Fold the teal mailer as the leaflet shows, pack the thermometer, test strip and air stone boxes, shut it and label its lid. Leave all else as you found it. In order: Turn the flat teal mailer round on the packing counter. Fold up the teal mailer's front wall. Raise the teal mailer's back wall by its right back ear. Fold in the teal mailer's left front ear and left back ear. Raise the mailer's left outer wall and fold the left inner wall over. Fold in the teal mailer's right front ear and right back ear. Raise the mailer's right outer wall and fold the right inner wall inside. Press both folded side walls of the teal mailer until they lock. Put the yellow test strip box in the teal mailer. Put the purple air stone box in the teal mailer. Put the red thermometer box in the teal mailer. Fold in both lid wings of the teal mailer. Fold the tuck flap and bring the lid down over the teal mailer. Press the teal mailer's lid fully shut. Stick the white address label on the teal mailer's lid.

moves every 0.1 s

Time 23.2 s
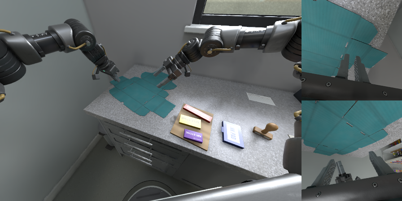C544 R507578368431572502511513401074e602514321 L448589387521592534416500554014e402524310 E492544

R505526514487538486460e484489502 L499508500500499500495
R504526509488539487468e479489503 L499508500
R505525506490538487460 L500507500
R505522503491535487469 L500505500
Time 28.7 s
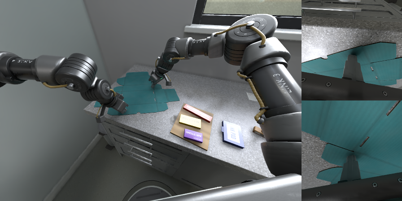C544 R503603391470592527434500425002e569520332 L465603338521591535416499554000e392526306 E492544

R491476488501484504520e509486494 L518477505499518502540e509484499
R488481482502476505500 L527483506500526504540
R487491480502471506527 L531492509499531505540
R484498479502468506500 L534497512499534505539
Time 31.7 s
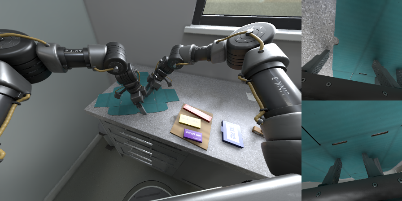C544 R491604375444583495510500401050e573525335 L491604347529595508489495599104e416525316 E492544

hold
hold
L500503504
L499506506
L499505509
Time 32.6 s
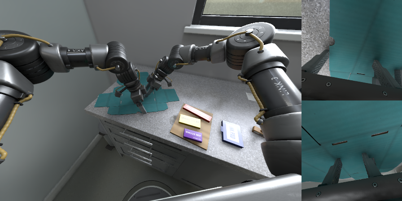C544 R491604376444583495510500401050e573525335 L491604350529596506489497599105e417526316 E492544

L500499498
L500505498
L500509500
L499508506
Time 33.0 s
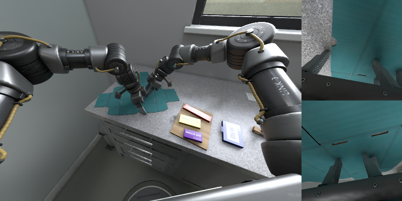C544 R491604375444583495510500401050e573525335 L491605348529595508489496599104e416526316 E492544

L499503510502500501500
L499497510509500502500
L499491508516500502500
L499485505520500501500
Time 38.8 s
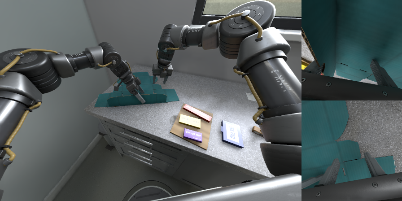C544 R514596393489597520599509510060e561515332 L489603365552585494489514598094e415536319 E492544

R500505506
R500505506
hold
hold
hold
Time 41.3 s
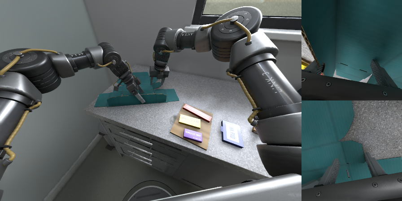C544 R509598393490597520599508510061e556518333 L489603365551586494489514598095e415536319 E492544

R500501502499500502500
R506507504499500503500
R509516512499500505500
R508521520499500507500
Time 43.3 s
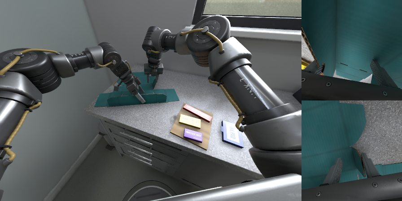C544 R503597398495598520599503510043e541522332 L489603365552585494489513598095e415536319 E492544

R506502501500500496495
R503502502500500498495
R500502503500500500495
R499502503500500500495
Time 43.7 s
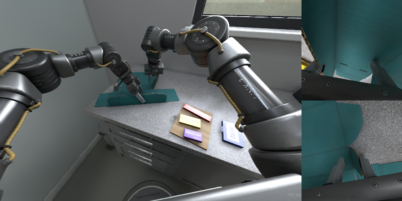C544 R504597398498598521599500510034e540522332 L489603365551586494489513599095e415536319 E492544

R500502503500500500495
R500502503500500500495
R500503503499500500495
R500503503499500500495
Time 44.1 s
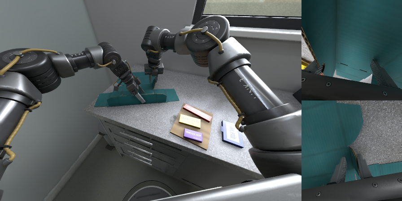C544 R504597398498598521599500510024e540522332 L489603365551586494489513599095e415536319 E492544

R500503503500500500495
R500503503500500500495
R499502503500500500495
R499502503499500500495
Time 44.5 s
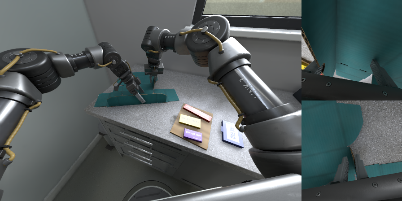C544 R504597398498598521599500510014e540522332 L489603365551586494489513599095e415536319 E492544

R500502503499500500495
R500503503500500500496
R500503503500500500497
R500503503500500500497
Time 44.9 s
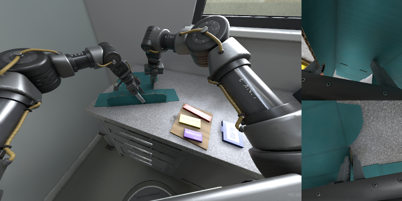C544 R504597398498598521599500510005e540522332 L489603365551586494489513599095e415536319 E492544

hold
R500502503499500500497
hold
R501502503
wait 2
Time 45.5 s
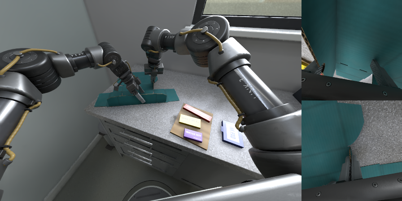C544 R503597398497598521599501510002e540522332 L489603365552585494489513599095e415536319 E492544

R501502503500500500505
hold
hold
hold
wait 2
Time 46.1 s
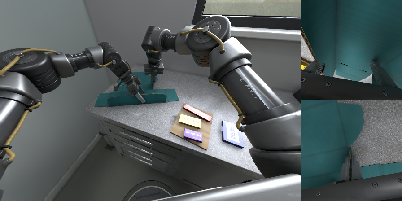C544 R504597398497598521599501510002e541522332 L489603365552585494489513599095e415536319 E492544

R501498495
R502493487
R503491478498500499500
R504492472497500499505
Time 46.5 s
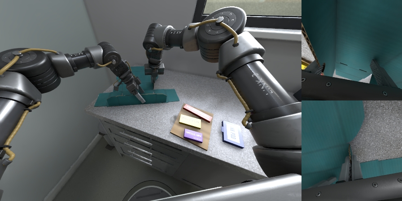C544 R504595393497597524600501509003e546518331 L489603364552585494490514599094e415536318 E492544

R503496469
R503501469497499499500
R503505473501498500500
R502508479508499500500
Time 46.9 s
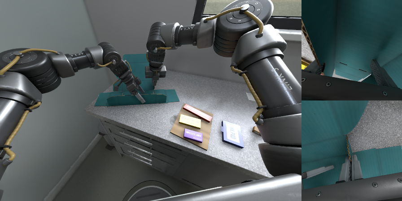C544 R505594384496596529600501509003e556513331 L489603364552585493490514599094e415536318 E492544

R502510483515499500500
R502511486521499501500
R501512489523499501500
R501513491523500502500
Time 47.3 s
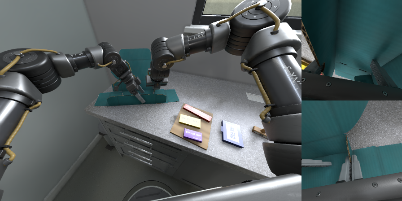C544 R506596379494581559600500510002e563512331 L489603365552585494490514599095e415536319 E492544

R501512493519500501500e488502501
R500511495515500501500e484503501
R500509497507500500500e488502501
hold
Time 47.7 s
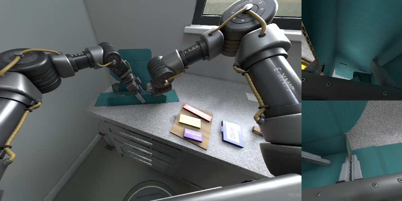C544 R506598377493567574600500510002e558513331 L489603365552585494490514599095e415536319 E492544

hold
hold
R500506501498500500490 L499514502500500501500
L499515502504500502500
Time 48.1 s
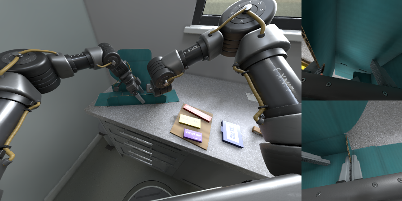C544 R506598377492567574600500510002e558513331 L489604365551586496490510599094e414536319 E492544

L499514502507499502500
L499511503507499502500
R500506501501500500500 L499504503504500501500
R500506501504500500500 L496495502
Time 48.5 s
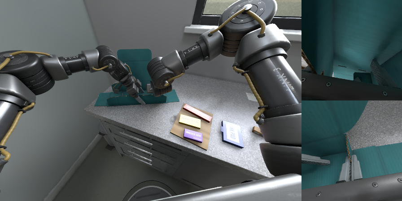C544 R506598376492566575600500510002e558513330 L489605364550587505489500599096e409537317 E492544

R500507501506500499500 L485487498499499497500e483491493
R499508501505500498500 L472482493500498495503
R499508502504500498500 L458487490501496493500
L451494491501494493506
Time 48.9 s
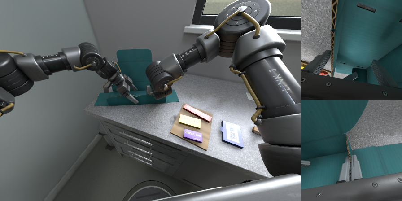C544 R506598376492563578599500510002e555514331 L476599361555583508485500599102e397535312 E492544

L446500492501492493500
L447502493502491493503
L447503493502490493500
L448502493502491493503e453512462
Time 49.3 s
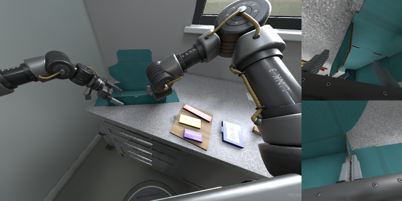C544 R506598376492562578599500510002e556514330 L455599358561577518473499596108e374541299 E492544

L449502494502491494500e457511461
L452502494502491494500e464510462
L460502495501493495500
L471502497501495496500
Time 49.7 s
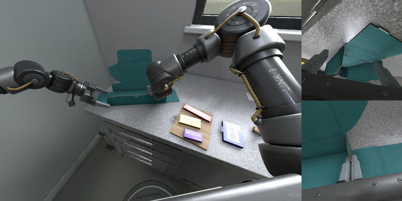C544 R506598376492562578599500510002e556514331 L439599356564572526463499593108e359545285 E492544

L484502500
hold
L499501501
hold
hold
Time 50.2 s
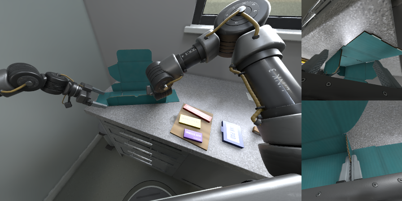C544 R506598376492562578600500510002e555514330 L435599355565571528461499592108e357546281 E492544

hold
L500501511499502500500
L500501521499503500500
L502501523
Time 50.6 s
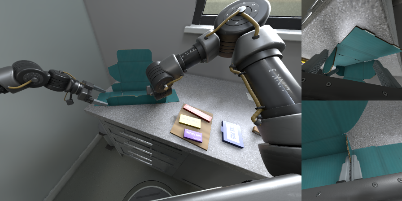C544 R506598376492562578599500510002e555514330 L435599360566571526463500593108e359546284 E492544

L504501519500499500500
L506501517500497500500
L507501519500497500500
L508501520500498500500
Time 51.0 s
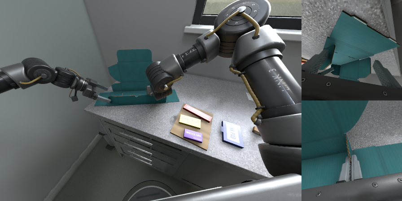C544 R506598376492562578600500510002e555514331 L437599366565571528461500592108e363546290 E492544

L509501519
L510501517500501500500
L511501514500504500500
L510501509501505500500
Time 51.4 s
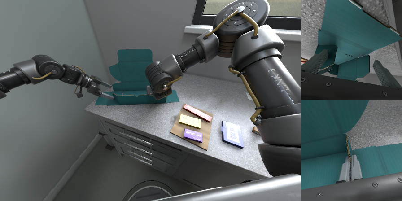C544 R506598376493562578600500509002e555514331 L440599371566571526463500593109e369545296 E492544

L509501502501504500483
L507501494500500500500
L507501490500496499470
L505501488
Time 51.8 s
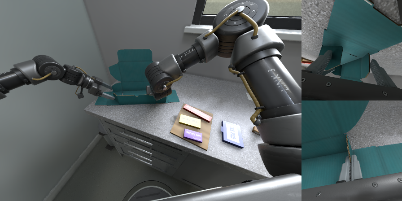C544 R506598376493562578600500509002e555514331 L443599368566571525465500594085e369545295 E492544

L506502490500500500472e493500494
L508502493500507500500e501495501
L510501496500514500488
L513501498500521500500
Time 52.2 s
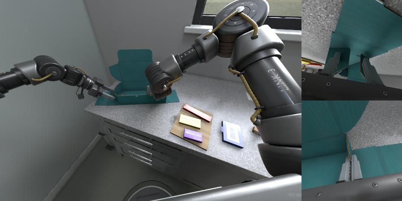C544 R506598376493562578600500509002e555514331 L445599365568571517477499597053e369544295 E492544

L516502500500523500492
L519501500
L523501501500504499500
L526502501500499499500
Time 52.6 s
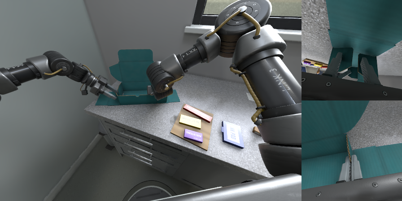C544 R507598376493562578600500509002e556514330 L449599364570571505494499600046e376541301 E492544

L528502503500499499511
L529503505
L528503507500499499526
L525502505
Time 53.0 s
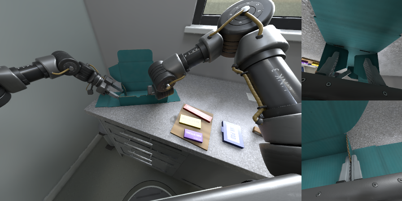C544 R507598376491563577599500512002e558514330 L457599366570572505493500600067e380542304 E492544

L522500503500499499514
L517500501
hold
L500502502
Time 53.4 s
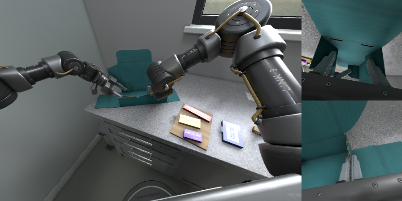C544 R506598376491562578599500511002e556514331 L462599366570571505493500600074e382543306 E492544

hold
hold
L490501500500500499490
L480501499501501500490
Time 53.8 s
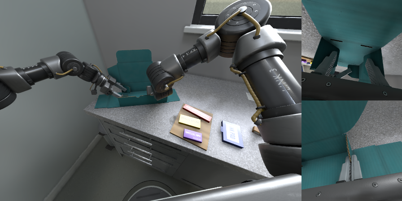C544 R506598376491562578599500511002e556514330 L461599366570571505493499600070e381543305 E492544

L467499498506505503468
L461497497512511506471
L460495498519518510500e489474486
L463495500525523514491
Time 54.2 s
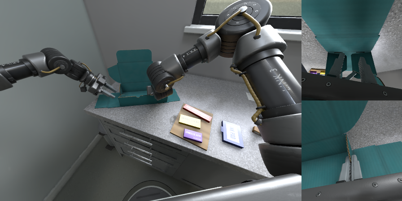C544 R506598376491562578599500511002e556514331 L445597365564576508512480597028e376538300 E492544

L464496503528526515500
L463499505529526516492
L462501506528526515500
L462501506528527515491
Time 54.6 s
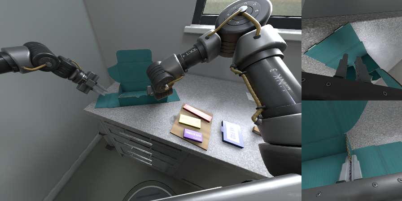C544 R506598376491562578599500511002e556513330 L431596366552583519551452571012e372528294 E492544

L463501507529527515500
L464500507529526515497e484490479
L466500507527524515500
L469499506523521513495
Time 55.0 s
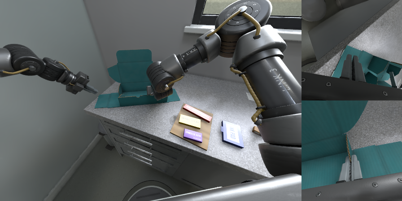C544 R506598376491562578599500511002e556514331 L417596368544583535580446527000e366525286 E492544

L477500505518517510500
L483500504513512507500
L491502503507507504500
hold
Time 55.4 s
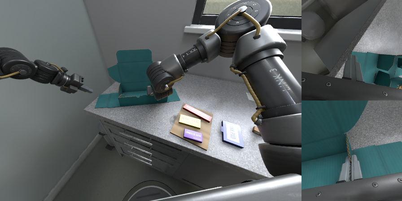C544 R506598376492562578599500511002e556514331 L411595369543580541587451506000e362525282 E492544

L499501502
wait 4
L499502501
hold
hold
hold
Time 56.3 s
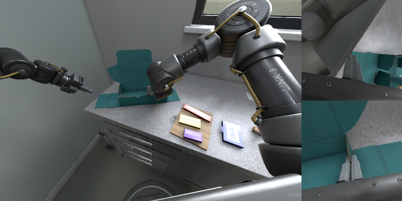C544 R506598376492562578599500511002e556514330 L411595369543580541587450506000e362525281 E492544

R499505502501501502500 L500503498500499499500
R500502502500501505500 L501505495500498499500
R501500503499501508500 L502506494500497500500
R502497503499501510500 L504505493
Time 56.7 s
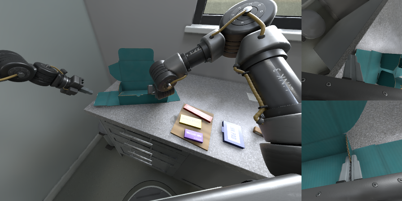C544 R507598376489562578599506510002e560514330 L412597367542580542586450508000e361526280 E492544

R503495501499500510500 L504504493500498500500
R504495500499500510500 L506504493500498500500
R502497500 L510504496500498500500
R501499500 L513504499
